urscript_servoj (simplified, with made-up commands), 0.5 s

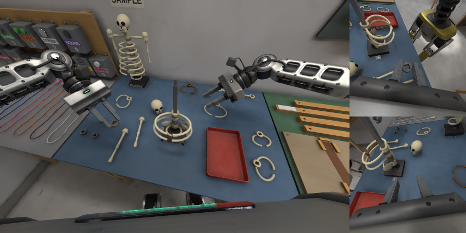R joints 79 60 -93 94 -47 57 -77, 449 -162 130, -2 77 -64, 100 3 0, 46. L joints 70 58 -76 99 -51 92 -93, 343 182 161, -51 -56 -65, -74 67 0, 25. Torso joints 406. Base. Head -4 53. Camera 114 -5 471, 60 -4 -80, -7 -100 0
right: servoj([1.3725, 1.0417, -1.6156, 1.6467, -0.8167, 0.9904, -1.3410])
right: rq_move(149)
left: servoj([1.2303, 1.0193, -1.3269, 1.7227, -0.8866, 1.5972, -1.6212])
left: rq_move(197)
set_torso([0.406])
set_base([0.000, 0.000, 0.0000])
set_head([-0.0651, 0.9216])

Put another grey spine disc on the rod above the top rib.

right: servoj([1.2389, 1.0425, -1.5648, 1.3166, -0.7310, 1.0152, -1.5174])
left: servoj([1.4002, 0.7719, -1.2768, 1.6795, -0.8122, 1.6026, -1.3579])
left: rq_move(220)
set_torso([0.407])
set_base([0.000, 0.000, 0.0004])
set_head([-0.0650, 0.9199])
